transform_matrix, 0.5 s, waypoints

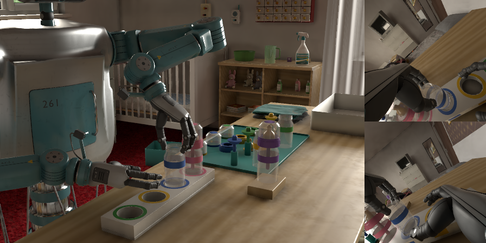R 444 50 885, 6 96 -26, 100 -6 0, 72, tips 15 3 124, 22 90 126, 5 90 125. L 449 142 938, 0 0 -100, -91 -41 0, 39, tips 15 -19 124, 21 -73 125, 4 -72 125. Base. Camera 1260 -578 1291, -71 66 -25, 68 73 -1
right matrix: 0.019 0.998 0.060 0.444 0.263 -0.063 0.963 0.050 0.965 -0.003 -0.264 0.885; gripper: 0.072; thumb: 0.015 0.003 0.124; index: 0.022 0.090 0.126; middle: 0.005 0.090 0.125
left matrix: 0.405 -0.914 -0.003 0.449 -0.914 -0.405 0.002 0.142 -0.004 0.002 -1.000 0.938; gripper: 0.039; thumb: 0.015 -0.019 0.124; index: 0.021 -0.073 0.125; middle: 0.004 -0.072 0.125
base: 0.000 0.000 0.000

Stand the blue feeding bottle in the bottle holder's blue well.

right matrix: 0.019 0.998 0.060 0.444 0.263 -0.063 0.963 0.050 0.965 -0.002 -0.264 0.885; gripper: 0.073; thumb: 0.015 0.002 0.124; index: 0.022 0.091 0.126
left matrix: 0.405 -0.914 -0.003 0.450 -0.914 -0.405 0.002 0.142 -0.002 0.002 -1.000 0.919; gripper: 0.024; thumb: 0.015 -0.027 0.123; index: 0.021 -0.067 0.125; middle: 0.004 -0.070 0.125
